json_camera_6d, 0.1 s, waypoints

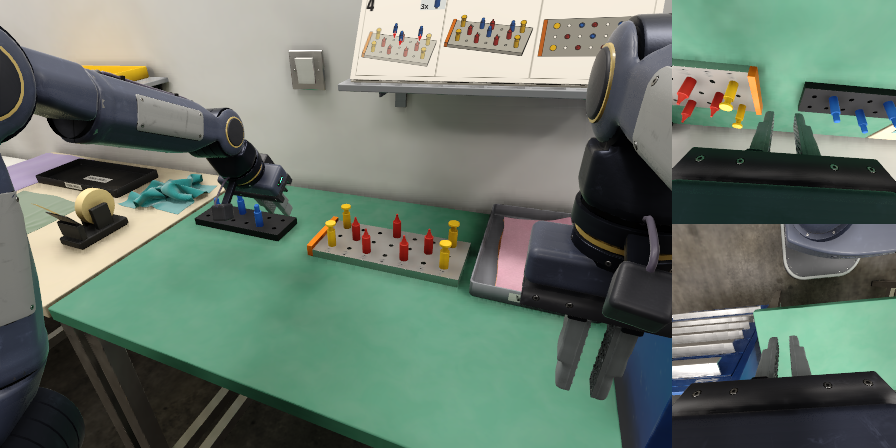R 196 120 329, 6 87 50, -90 -16 40, 13. L -108 -31 778, 30 44 85, -90 -16 40, 24. Base. Camera 451, -7 -87 -49
{"right": {"position": [0.196, 0.120, 0.329], "rotation": [-0.430, 0.472, -0.770, -0.901, -0.165, 0.402], "gripper": 0.013}, "left": {"position": [-0.108, -0.031, 0.778], "rotation": [-0.311, 0.884, -0.349, -0.901, -0.158, 0.403], "gripper": 0.024}, "base": [0.000, 0.000, 0.000]}

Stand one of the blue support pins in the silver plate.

{"right": {"position": [0.196, 0.119, 0.328], "rotation": [-0.430, 0.471, -0.770, -0.900, -0.163, 0.403], "gripper": 0.013}, "left": {"position": [-0.176, -0.045, 0.812], "rotation": [-0.313, 0.885, -0.343, -0.901, -0.162, 0.403], "gripper": 0.024}, "base": [0.000, 0.000, 0.000]}
